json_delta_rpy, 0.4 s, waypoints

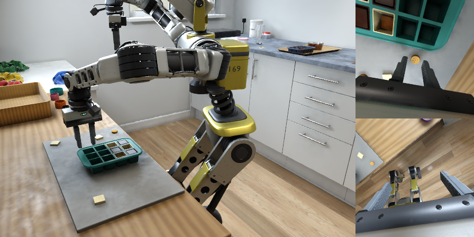R 353 -196 297, 0 0 -100, 0 -100 0, 110. L 461 191 43, -1 0 -100, 93 38 -1, 33. Base. Camera 298 1092 480, -14 -91 -38, -99 16 -1

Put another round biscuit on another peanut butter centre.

{"right": {"position": {"x": -0.1, "y": 0.0, "z": 0.0}}, "left": {"position": {"x": 1.3, "y": -0.6, "z": -16.5}, "rotation": {"roll": -0.1, "pitch": -0.2, "yaw": 0.0}}}
